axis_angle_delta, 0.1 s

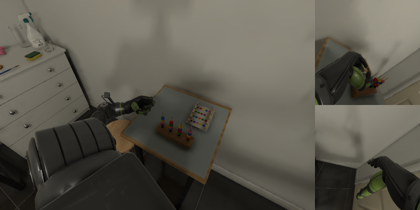R 464 -265 395, 0 0 -100, 100 0 0, 96, tips 15 -12 123, 21 106 124, 4 106 125, -13 107 122, -28 104 102. L 348 444 129, 37 -93 -2, -93 -37 -9, 7, tips 17 -31 107, 18 -63 108, 6 -43 75, -10 -40 66, -22 -39 59. Base. Head 51 46. Camera 71 64 635, 44 55 -72, 78 -62 0

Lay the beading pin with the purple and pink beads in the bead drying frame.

right position: 0.0 0.0 0.0; rotation: 0.90 0.43 0.03 0.1
left position: 1.0 -2.7 0.0; rotation: -0.93 -0.35 -0.08 7.1; thumb: 0.0 0.0 0.0; index: -0.1 0.0 0.0; middle: 0.0 0.0 0.0; ring: 0.0 0.0 0.0; little: 0.0 0.0 0.0
base: 0.0 0.0 0.0
head: -0.1 0.0
